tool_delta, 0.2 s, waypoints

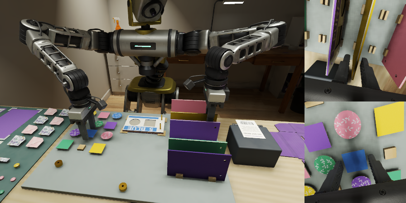R -249 418 516, 0 100 0, -14 0 -99, 50. L 190 353 497, 0 100 0, 14 0 99, 22. Base. Camera 445, -1 49 87, 100 2 0

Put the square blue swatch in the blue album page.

R500500500500500499485 L500500500500500500478 B500500500
